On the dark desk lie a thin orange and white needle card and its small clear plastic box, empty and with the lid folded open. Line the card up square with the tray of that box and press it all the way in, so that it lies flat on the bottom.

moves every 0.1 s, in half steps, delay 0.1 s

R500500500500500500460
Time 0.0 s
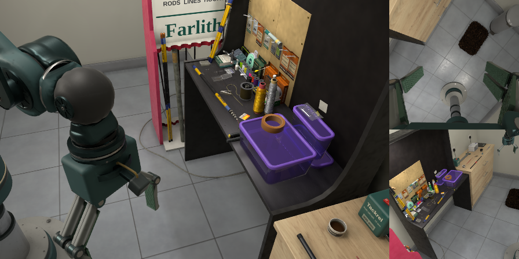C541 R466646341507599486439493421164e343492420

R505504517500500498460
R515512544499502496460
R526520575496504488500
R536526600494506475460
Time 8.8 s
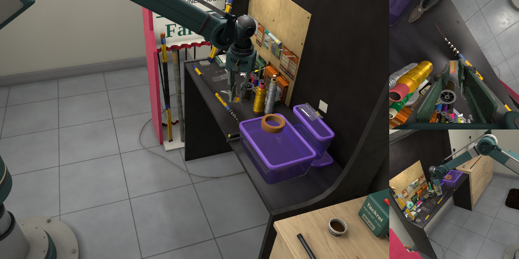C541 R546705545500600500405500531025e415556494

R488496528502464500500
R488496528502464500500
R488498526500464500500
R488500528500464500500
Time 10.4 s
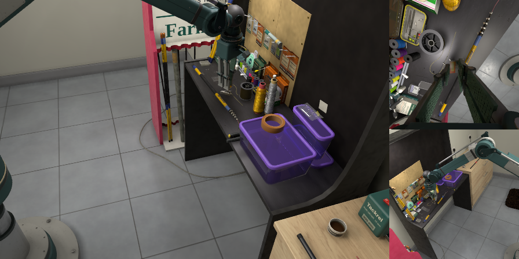C541 R537704569500600500432500427025e411556505

R490500528500464500500
R492500528500464500500
R492502526500464500500
R492504528502464500500
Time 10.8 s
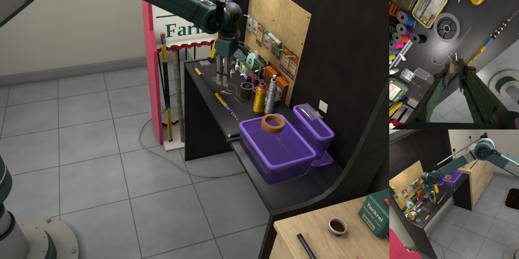C541 R535704575500600500455500411025e410557508

R490502528502464500500
R488502530500464500500
R489504532500464500500
R491504534500464500500
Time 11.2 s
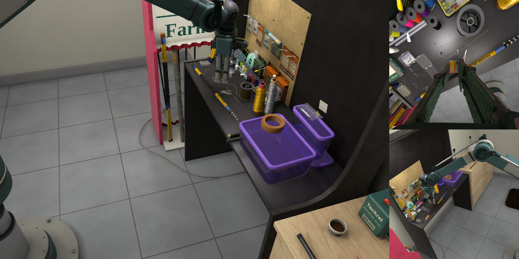C541 R533704581500600500482500402024e409559511

R491504536502464500500
R490506538502464500500
R487508545500464500500
R486512551500464500500
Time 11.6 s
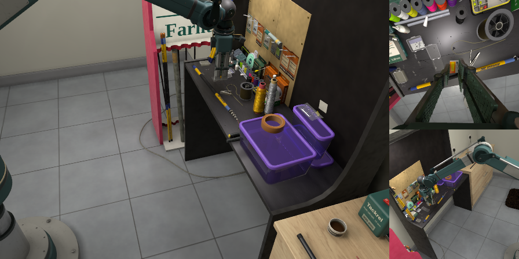C541 R531706589500600500510500400024e408561515

R488514554502472498500
R488518554502480498500
R491520546500490500500
R496518529
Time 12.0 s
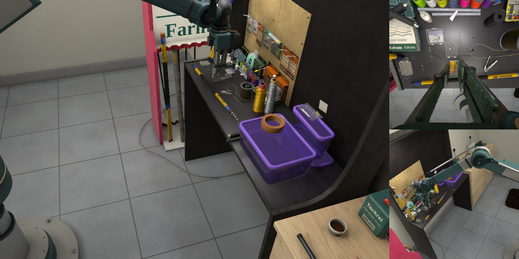C541 R528709601500600500529500404025e407566521

R498510514502500500500
hold
R500500500
hold
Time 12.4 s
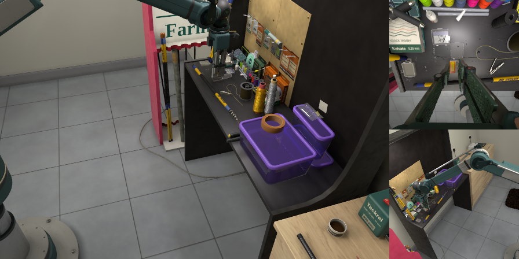C541 R528711604500600500529500404025e408569523

hold
hold
R499504492500498500500
R498508486
R498510490500498500500
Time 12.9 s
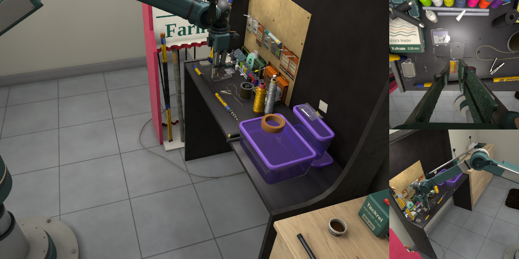C541 R528711603500600500530500405025e408569523

R500510498
R500508500
hold
R500502500
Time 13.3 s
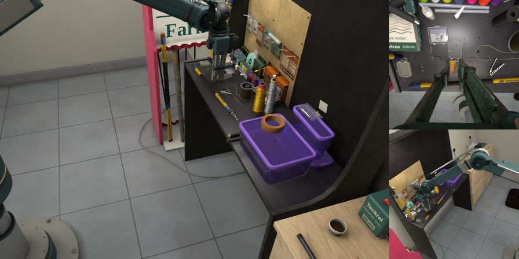C541 R527714602500600500531500405025e408569522

hold
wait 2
R500500500500500500505
hold
hold
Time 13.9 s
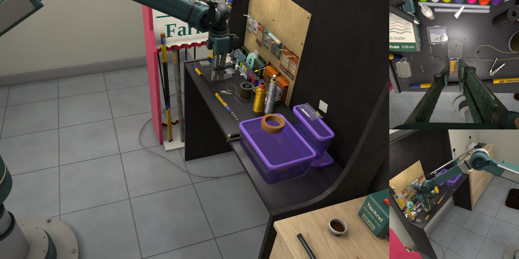C541 R527714602500600500531500405025e408570523

hold
hold
hold
R501496494
R506492485
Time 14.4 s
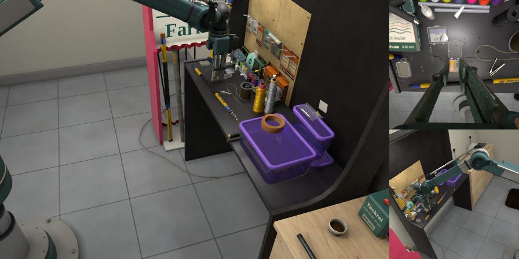C541 R527714602500600500531500405030e408570523

R512492472
R515498465
R510504474
R504508487
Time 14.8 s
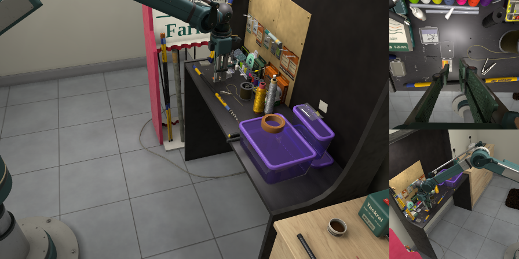C541 R530713596500600500531500405030e409568520

R501510496
R502510500
R500508502
hold
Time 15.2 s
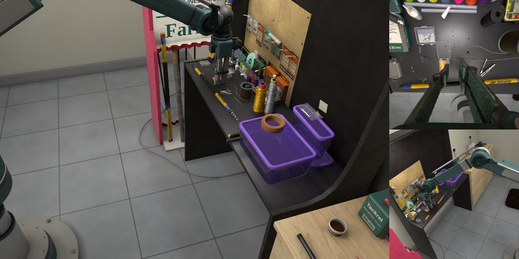C541 R530714595500600500531500405030e410568519

hold
R498486500
R496468499
R487448492505500493500
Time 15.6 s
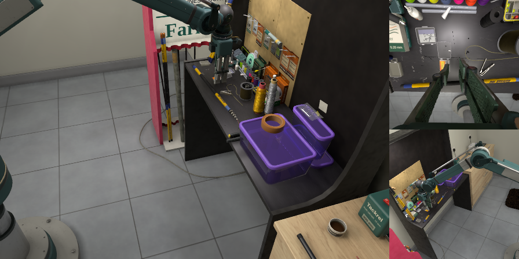C541 R530712595500600500531500405030e409568519

R480438487510500484500
R475440484514500476500
R475454484519500469500
R473458482523500466500
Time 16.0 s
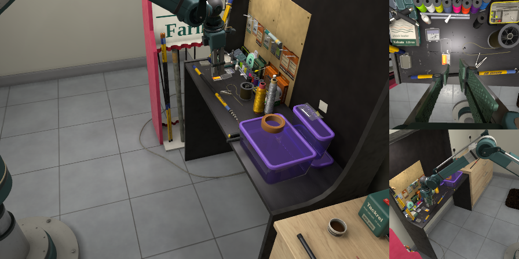C541 R526701592514599509531504405030e401550514

R466460479524500462500
R464462477528500457500
R455458473529500455500
R450458467528500457500
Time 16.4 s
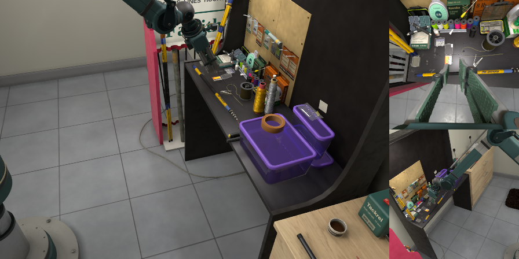C541 R518692588544586527534513407030e387528505

R450464467519500469500
R459474472511500482500
R476488486
hold
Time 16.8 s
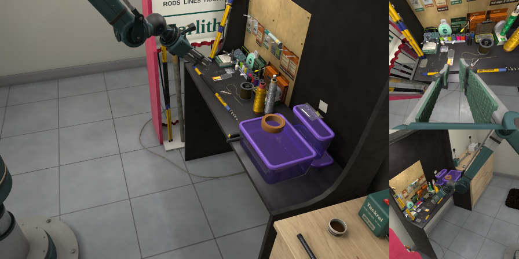C541 R508684581561570538537518409030e378518499

R502502502498500502500
hold
hold
hold
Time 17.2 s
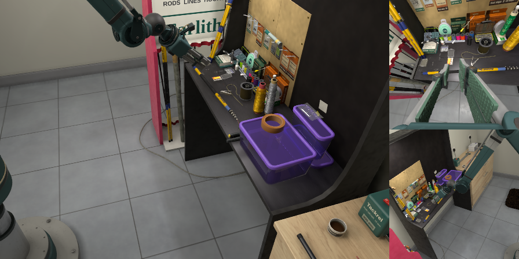C541 R508684581560570538537517409030e377517499

hold
hold
hold
hold
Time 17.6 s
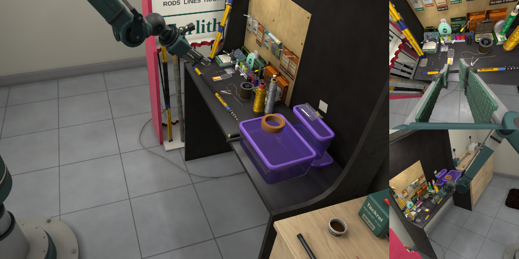C541 R508684581560571538537517409030e377517499

hold
hold
hold
hold
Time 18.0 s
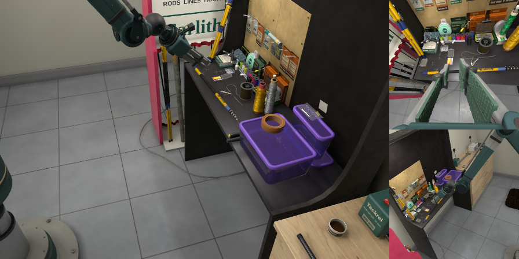C541 R508684581560571538537517409030e377517499

done
